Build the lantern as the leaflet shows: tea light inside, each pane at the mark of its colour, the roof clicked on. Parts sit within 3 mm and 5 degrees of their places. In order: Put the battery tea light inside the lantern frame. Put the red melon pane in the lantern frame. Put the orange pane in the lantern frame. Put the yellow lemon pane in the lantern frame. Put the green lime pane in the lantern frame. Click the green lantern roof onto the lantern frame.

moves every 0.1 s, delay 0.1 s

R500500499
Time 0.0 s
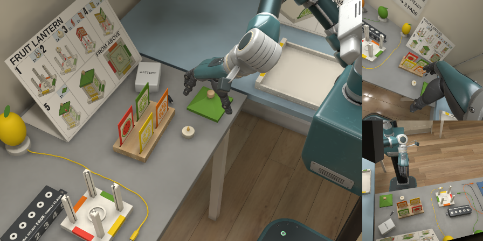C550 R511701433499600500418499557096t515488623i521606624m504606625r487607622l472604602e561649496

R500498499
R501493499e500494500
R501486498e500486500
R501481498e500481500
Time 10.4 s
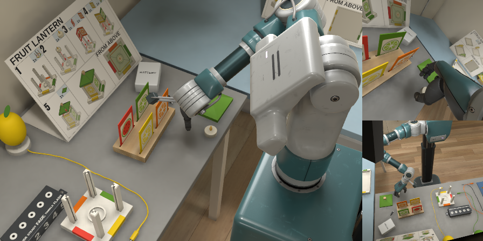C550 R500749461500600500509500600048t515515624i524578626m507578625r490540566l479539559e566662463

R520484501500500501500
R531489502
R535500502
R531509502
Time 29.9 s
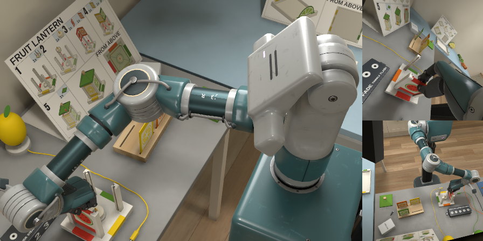C550 R434739381509599505555490583001t515537624i524552626m507554625r490541561l479540555e475670407

Rt500498500i500503500m500503500
Rt500495500i500508500m500506500r500500502l500500501
Rt500497500l500500502
Rr500499503l501499503
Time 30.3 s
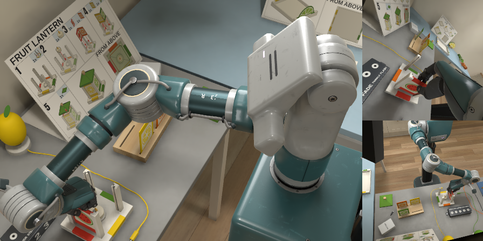C550 R434739381509599505555490583010t515533624i524558626m507559625r490541562l478540556e475670407

Rr500499503
R501494500r500500502l500500502
R501485500r500500502e498487500
R505480507500495500500l500500501e502475510
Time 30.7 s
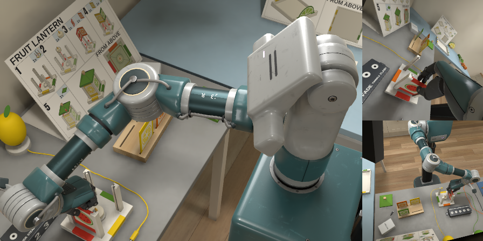C550 R434738382509599506555490583013t515533624i524561626m507561625r490540565l479539559e475669407

R512482521500487500500
R519487535499481501500
R525494544499477501500e523458540
R527499547499475500500e528459540
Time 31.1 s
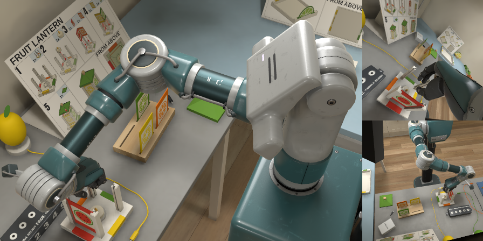C550 R441731395506600507532492595014t515532624i524561626m507561625r491540566l479539559e482653421

R526499547499474500500e535473544
R526500546498474500500e542485547
R525499546498474501500e549490547
R525499545499474501500e556495546
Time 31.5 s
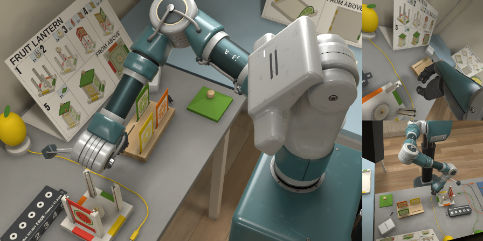C550 R450731413503600506498494600014t515532624i524561626m507561625r491540566l479539559e494645436

R526499545499474500500e566503545
R525500545498474500500e577511543
R525500545498474500500e587519538
R525500545498474500500e590522527
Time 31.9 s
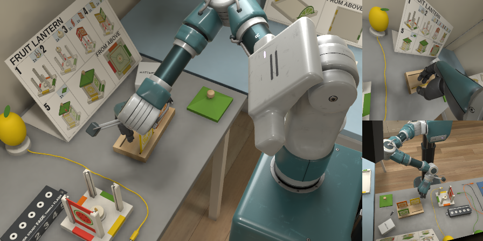C550 R462731436500600504455496589014t515532624i524561626m507561625r491540566l479539559e531648459

R526500545499474501500e592522515
R525499546499474501500e588520504
R524499547498474500500e577517495
R523500546498475500500
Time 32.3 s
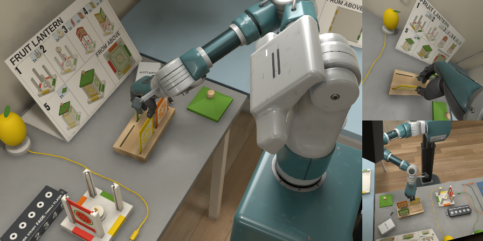C550 R471731454499600502428498569014t515532624i524561626m507561625r491540566l479539559e560655463

R522502543498476500500
R518505534499481500500
R511509521500488501500
R505509509501494500500
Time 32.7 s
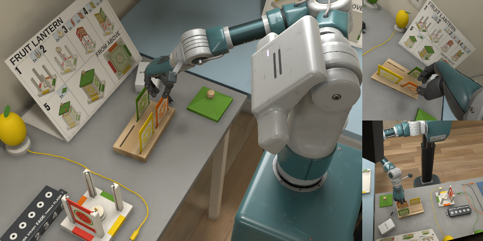C550 R480733471499600500410499544014t515532624i524561626m507561625r491540566l479539559e581659459

hold
hold
hold
hold
hold
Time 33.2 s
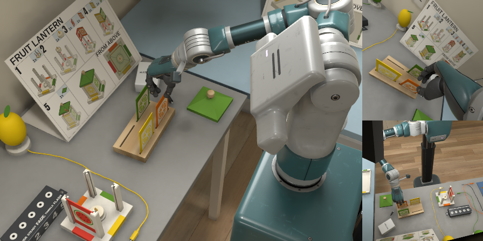C550 R480735473499600501409499541014t515532624i524561626m507561625r491540566l479539559e582660459

hold
hold
R500500498
R500500497
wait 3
R501506500
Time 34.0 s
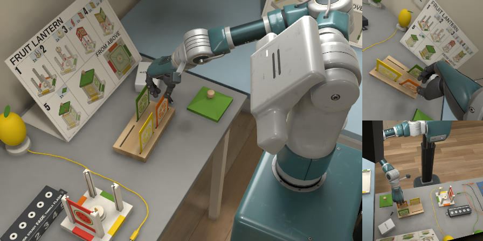C550 R480735472499600501409499541014t515532624i524561626m507561625r491540566l479539559e581660459

R501513501
R501514500
R500511499t500503500i500496500m500497500
R501508498t500505500i500493500m500495500
